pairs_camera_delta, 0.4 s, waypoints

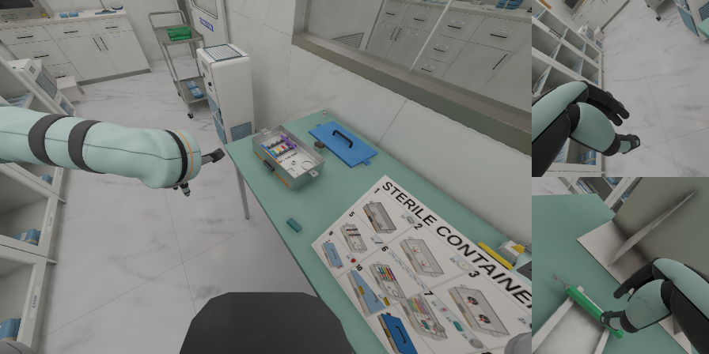R 554 277 440, -6 65 76, -86 35 -36, 13, tips 13 21 105, 13 57 106, 6 36 62. L -204 27 430, 0 63 78, 76 50 -40, 24, tips 12 -21 105, 18 -57 105, 4 -57 105. Base. Head 0 44. Camera 580, 0 -62 -78

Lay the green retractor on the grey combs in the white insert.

R: position x=-2 y=+26 z=+31 rotation rx=-0.4 ry=+0.0 rz=+0.6 grip=-1 thumb thumb_x=+0 thumb_y=+0 thumb_z=+0 index index_x=+0 index_y=-1 index_z=+0 middle middle_x=+0 middle_y=+0 middle_z=+0 | L: position x=+0 y=+0 z=+0 rotation rx=+0.0 ry=+0.0 rz=+0.0 grip=-1 thumb thumb_x=+0 thumb_y=+0 thumb_z=+0 index index_x=+0 index_y=+0 index_z=+0 middle middle_x=+0 middle_y=+0 middle_z=+0 | base forward=+0 left=+0 turn_left=+0.0
